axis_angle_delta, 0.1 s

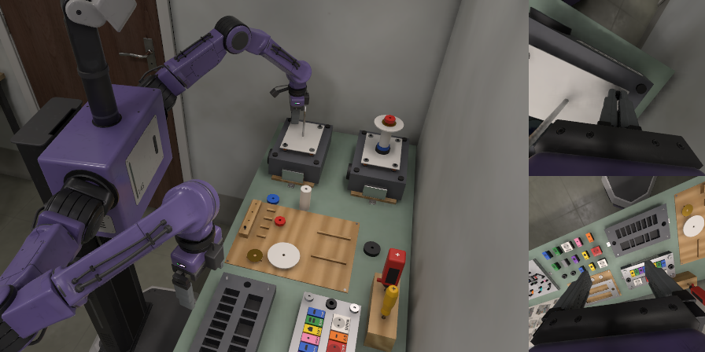R 369 -330 373, 0 0 -100, 29 96 0, 94. L 453 617 125, -1 3 -100, -19 98 3, 8. Base. Camera 565 -804 1092, -12 74 -66, 99 17 1

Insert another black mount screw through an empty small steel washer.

right position: 0.0 0.0 0.0
left position: 0.0 0.0 0.0; gripper: 0.0
base: 0.0 0.0 0.0
